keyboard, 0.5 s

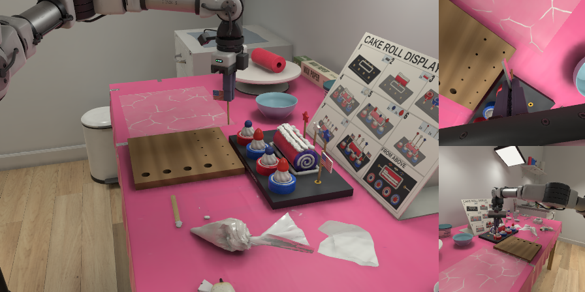R 19 395 1046, -2 100 1, 45 0 89, 3. Base. Camera 1280, -1 46 89, 100 1 0

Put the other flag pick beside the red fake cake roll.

> d40 r7 s9 q43 j1 x3
